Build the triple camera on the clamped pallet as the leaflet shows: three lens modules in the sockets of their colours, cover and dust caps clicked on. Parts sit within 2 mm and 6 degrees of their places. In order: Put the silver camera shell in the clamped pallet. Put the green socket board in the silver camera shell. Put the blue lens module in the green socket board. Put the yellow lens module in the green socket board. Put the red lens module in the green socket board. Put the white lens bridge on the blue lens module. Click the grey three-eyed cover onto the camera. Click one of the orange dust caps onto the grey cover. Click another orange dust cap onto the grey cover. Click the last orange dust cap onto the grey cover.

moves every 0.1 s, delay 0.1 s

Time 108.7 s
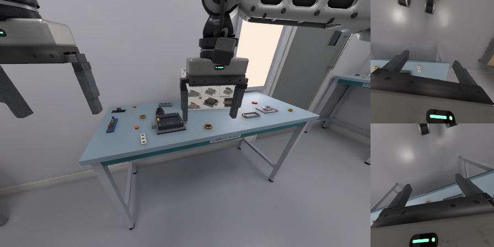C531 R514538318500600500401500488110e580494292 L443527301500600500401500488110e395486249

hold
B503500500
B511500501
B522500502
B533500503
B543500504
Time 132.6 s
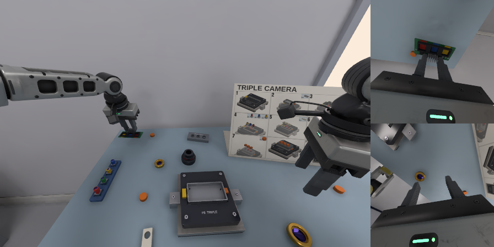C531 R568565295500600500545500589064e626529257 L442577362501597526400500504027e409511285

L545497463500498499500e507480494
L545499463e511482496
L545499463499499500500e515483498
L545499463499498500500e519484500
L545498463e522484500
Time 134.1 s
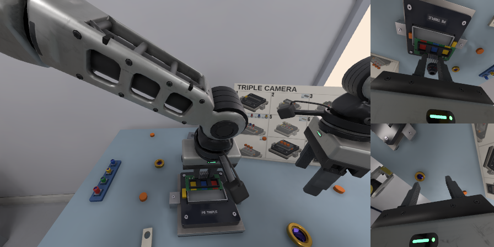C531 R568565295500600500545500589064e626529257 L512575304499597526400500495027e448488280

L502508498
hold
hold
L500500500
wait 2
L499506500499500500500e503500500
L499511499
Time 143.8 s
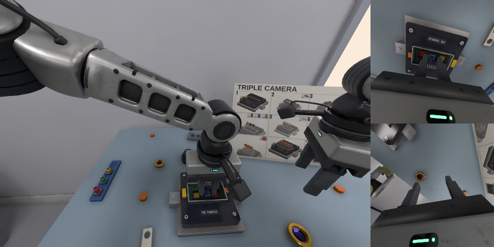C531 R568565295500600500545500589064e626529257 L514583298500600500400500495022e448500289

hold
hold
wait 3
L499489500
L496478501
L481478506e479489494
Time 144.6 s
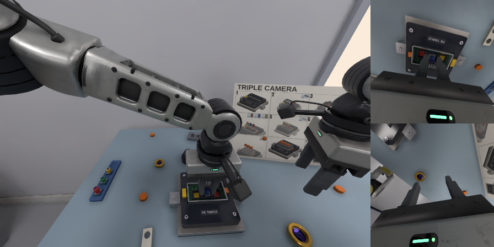C531 R568565295500600500545500589064e626529256 L513581298500600500400500495020e447499288

L465485511e466492494
L453494514e457497494
L447501515499500500506e453502493
L445505516
L445506516
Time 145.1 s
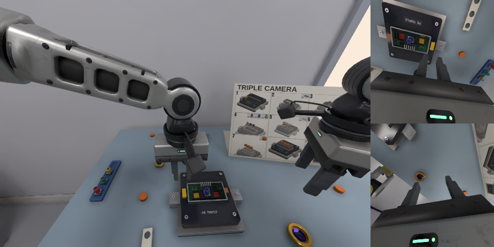C531 R568565295500600500545500589064e626529256 L494575304500600500400500495026e428496285

L445506516
L445505516e461507483
L445505516
L446505516
L445506516
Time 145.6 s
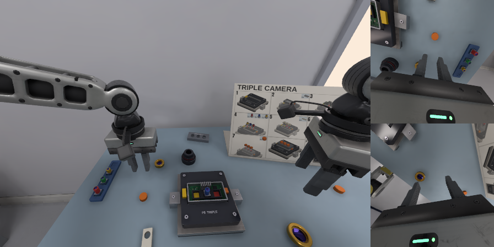C531 R568565295500600500545500589064e626529257 L464578312501600500400501495026e404501277

L446505516501500501500e473511481
L450505515e478509483
L457504513e483509487
L471508508
L486510504
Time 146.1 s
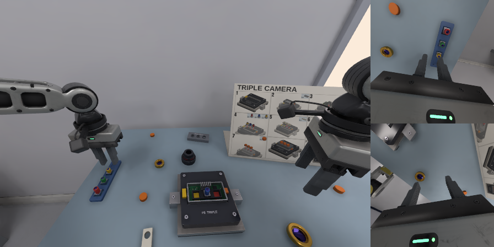C531 R568565295500600500545500589064e626529257 L436581320501600500400501495026e390508267

L495507502e497508501
L499502501
hold
hold
hold
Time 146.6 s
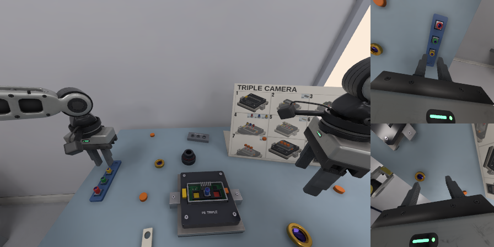C531 R568565295500600500545500589064e626529256 L432584322500600500400500495026e388511267

hold
L500509500
L501518500
L501521500
L500518500
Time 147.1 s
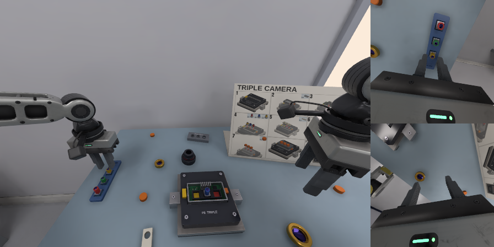C531 R568565295500600500545500589064e626529256 L433589322500600500400500495026e388513268

L500510500
L500503500
L500500500
hold
L500500500500500500474
hold
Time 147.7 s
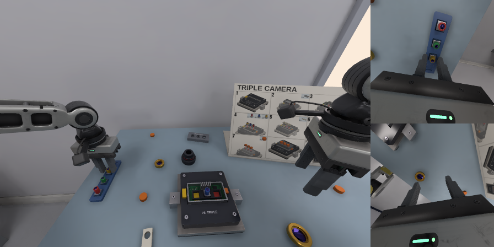C531 R568565295500600500545500589064e626529257 L432593322500600500400500495026e388515269

hold
hold
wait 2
L500489500
L503477499500502500500
L512468496500508500500e505485497
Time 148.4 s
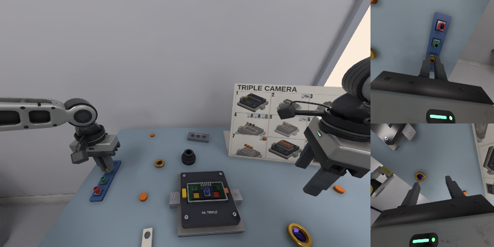C531 R568565295500600500545500589064e626529256 L433589321500600500400500495012e388514268

L524467492499515500500e509483501
L538475488499523500500e514486508
L548488484500528500500e519489515
L552495483500531500500e522492518
L553497482500532500500e526494520
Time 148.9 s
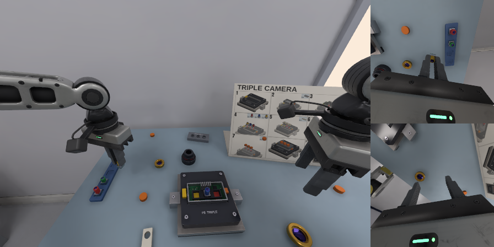C531 R568565295500600500545500589064e626529257 L451577315500600500406500533012e394507271

L553497482500532500500e529495521
L553497483500532499500e532495521
L553498483500532499500e535497521
L553498483500532500500e539499520
L553497483500532500500e541500518
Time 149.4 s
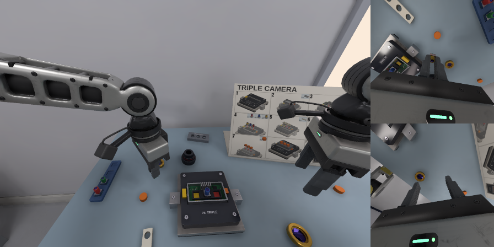C531 R568565295500600500545500589064e626529257 L480575306500600500443500582012e411504283

L552497483500531499500e542501515
L547498484500529499500e539502512
L540501486500524500500e535504510
L525506492500515500500e523506507
L511511497500507499500e510506504
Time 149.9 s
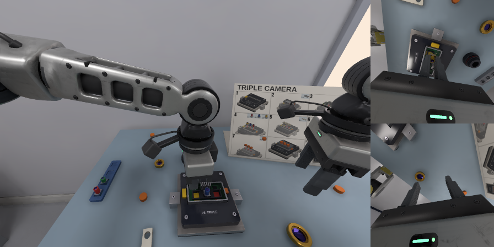C531 R568565295500600500545500589064e626529257 L505575298499600500491500600012e434505291

L502508499
L500503500
hold
hold
hold
L500506500
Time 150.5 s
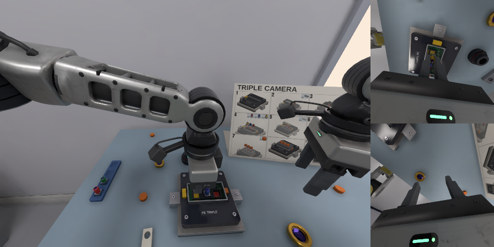C531 R568565295500600500545500589064e626529257 L507578297501600500495500600012e436506292

L500511501
L500512501
L500510500
L500509500
L499507500
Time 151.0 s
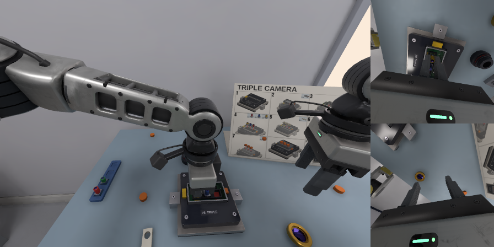C531 R568565295500600500545500589064e626529257 L507583297501600500495500600012e437509293

hold
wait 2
L499501499
L499500499
hold
L500500500500500501510
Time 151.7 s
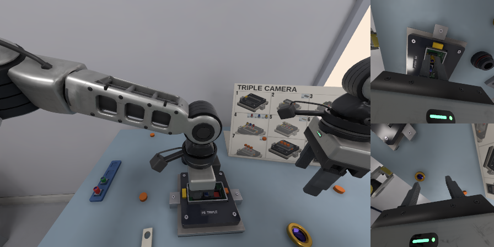C531 R568565295500600500545500589064e626529257 L506584297501600500495500600012e437509293

L500500500500500500508
hold
hold
hold
hold
L499488500
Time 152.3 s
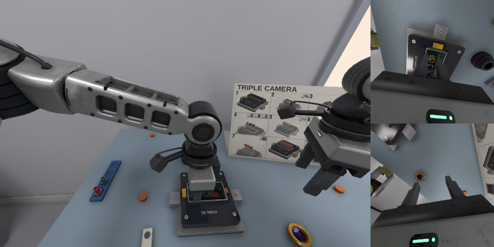C531 R568565295500600500545500589064e626529257 L506584297501600500495500600020e437509293

L495478501
L478480502e478490492
L460489503500500501504e462493489
L449497504e452499486
L445503505e448504483
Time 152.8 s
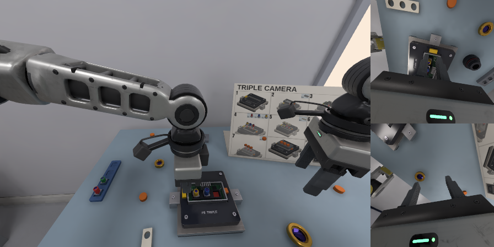C531 R568565295500600500545500589064e626529256 L497576298500600500494500600020e427506290

L443505505e448507479
L442505505e450509475
L443505505e453511472
L443504505e456512469
L443505505e459514466
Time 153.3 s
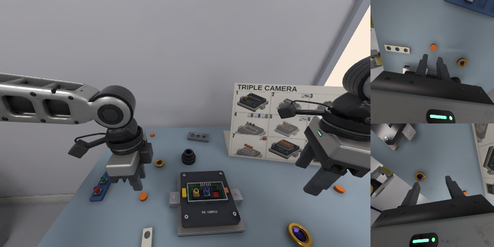C531 R568565295500600500545500589064e626529257 L466578301500600500495500600024e399510277

L443505505e464516465
L448504505e471514467
L455505504e479511472
L471507503
L485509502
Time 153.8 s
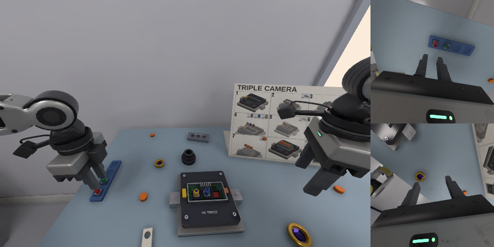C531 R568565295500600500545500589064e626529256 L437581303501600500495500600024e381518259

L495507501
hold
hold
L500500500
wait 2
L500508500
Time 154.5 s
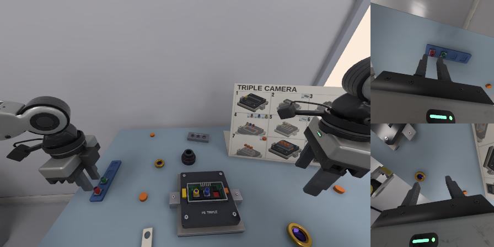C531 R568565295500600500545500589064e626529257 L433584304500600500495500600024e379520257

L500517500
L500519500
L500516500
L500510500
hold
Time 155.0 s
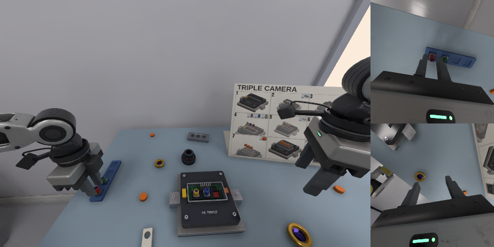C531 R568565295500600500545500589064e626529257 L433591304500600500495500600024e379522258

hold
hold
L500500500500500500476
hold
hold
hold
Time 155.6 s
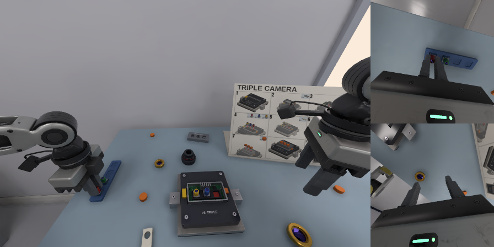C531 R568565295500600500545500589064e626529257 L433592304500600500495500600012e379523258

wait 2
L501489500
L503477500
L512468499
L524465498e513478511
L539473498
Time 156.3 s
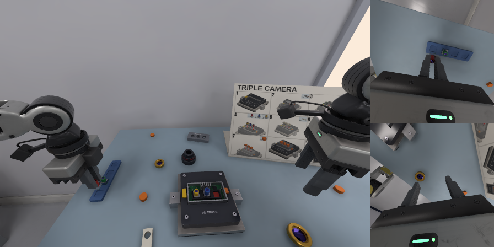C531 R568565295500600500545500589064e626529257 L437581303500600500495500600012e380520258

L550485497
L555493497
L556495497e538484533
L555495496e542485530
L555495496e544488528
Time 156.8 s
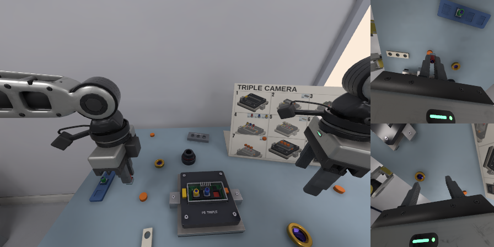C531 R568565295500600500545500589064e626529257 L465574302499600500495500600012e396509274

L555495497e546490525
L556496497e549491521
L556495496e549493517
L555495496e550496514
L555495497e551497510
